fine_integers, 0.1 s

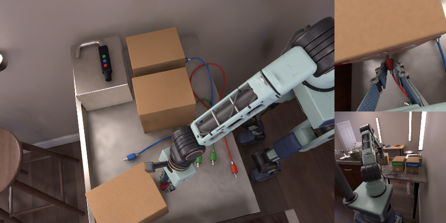R 632 216 924, 26 10 -96, 26 -97 -3, 19. Base. Camera 638 401 1853, -7 -42 -90, -97 25 -4
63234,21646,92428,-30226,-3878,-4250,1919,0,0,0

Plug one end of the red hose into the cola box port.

65099,22063,92628,-30201,-3867,-4348,0,-15,-3,0
